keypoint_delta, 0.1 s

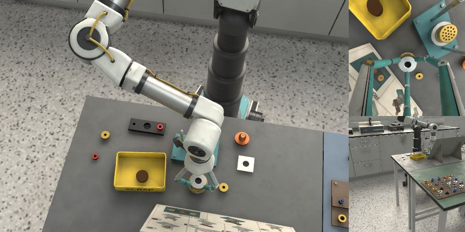R 60 1232 456, 0 100 -1, 94 0 34, 45, tips 0 -26 198, 26 16 199, -25 16 199. Base. Camera 2065, -1 87 49, 100 1 0

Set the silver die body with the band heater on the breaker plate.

R500498500514499505486499495t500537486i450469474m549470474 B500500500
